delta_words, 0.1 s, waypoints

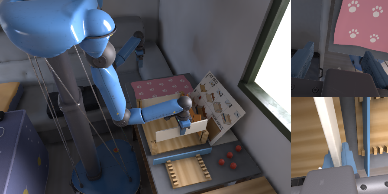R 205 923 737, 6 100 1, 25 0 -97, 12. L -50 880 1392, 0 100 0, 26 0 -97, 94. Base. Camera 1082, 0 67 75, 100 0 0

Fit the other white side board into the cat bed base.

R left 5 down 19 near 1 close 12 L up 1 B500500500
